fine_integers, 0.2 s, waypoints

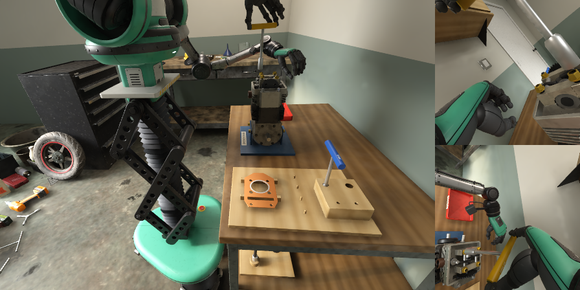R 395 131 1225, 29 -31 -90, 69 72 -3, 96, tips 26 -11 121, 22 114 121, 5 117 124, -15 130 111, -34 115 94. L 534 166 1041, 32 -49 -81, -42 69 -59, 16, tips 15 -31 124, 21 -62 125, 4 -62 125, -12 -63 122, -28 -65 109. Base. Camera 313 -736 1242, -11 85 -51, 99 9 -6
39515,13145,122519,10121,25344,-2619,9600,2602,-1135,12092,2244,11390,12072,465,11723,12422,-1544,13036,11102,-3361,11530,9423,53384,16649,104106,-7641,27185,-8758,1584,1492,-3124,12438,2105,-6188,12533,388,-6228,12483,-1247,-6250,12173,-2777,-6467,10917,0,0,0

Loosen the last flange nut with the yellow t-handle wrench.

41892,10855,123006,5442,26539,-1616,9600,2443,-188,12346,2265,11761,11852,534,10564,12715,-1571,13049,11068,-3352,11507,9348,53400,16633,104096,-7642,27188,-8751,1620,1499,-3101,12401,2103,-6207,12538,389,-6246,12491,-1249,-6244,12176,-2769,-6449,10918,28,62,-4
